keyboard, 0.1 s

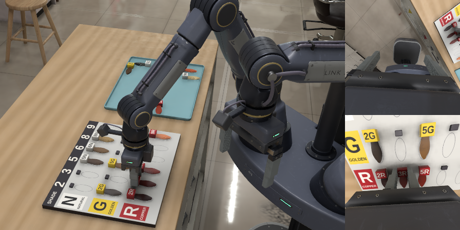R -69 876 892, 0 100 0, 19 0 98, 23. L 163 595 655, 0 100 0, -59 0 81, 110. Camera 1748, 2 59 80, 100 -3 0

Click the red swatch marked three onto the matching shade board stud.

R> z13
